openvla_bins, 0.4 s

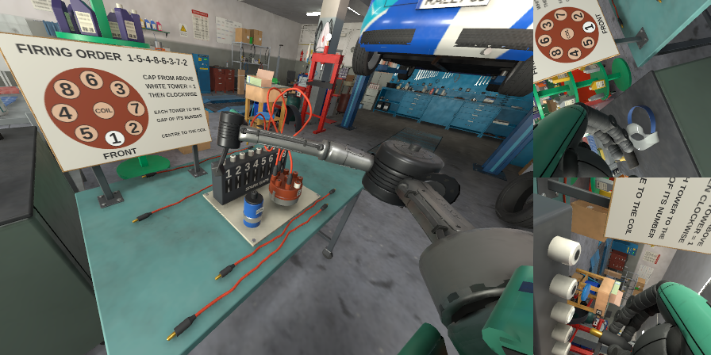R -62 -138 592, 51 -3 86, -77 -46 44, 9, tips 16 36 123, 24 60 125, 6 60 124, -10 42 56, -22 42 51. L -512 3 64, -83 48 27, -14 30 -94, 24, tips 15 -27 124, 24 -66 125, 7 -66 125, -10 -40 66, -21 -39 60. Base. Head -30 22. Camera 1236, 11 -84 -54

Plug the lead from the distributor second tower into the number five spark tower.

151 125 149 137 136 113 0 128 128 128 128 128 128 128 128 128 128 128 128 128 128 128 128 128 128 128 128 128 63 128 128 128 128 128 128 128 128 128 128 128 128 128 128 128 128 128 128 128 128
